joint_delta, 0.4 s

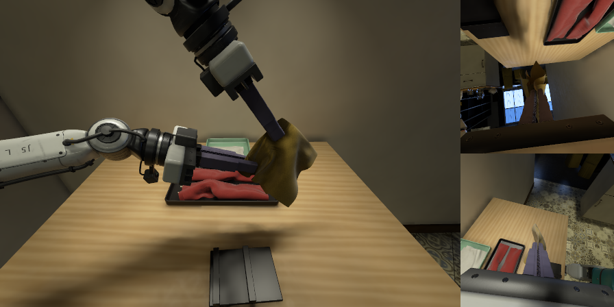R joints 140 -10 -124 64 126 -111 -47, 455 -83 300, 8 -59 -80, -99 -14 0, 3. L joints 94 48 -94 111 -39 25 128, 458 -41 219, 13 -94 -30, 99 13 0, 7. Torso joints 316. Base. Head 0 34. Camera 158 0 453, 82 0 -57, 0 -100 0

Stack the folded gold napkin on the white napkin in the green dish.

R500500500500500500500497 L440499538500520482448501 B500500500 E500501
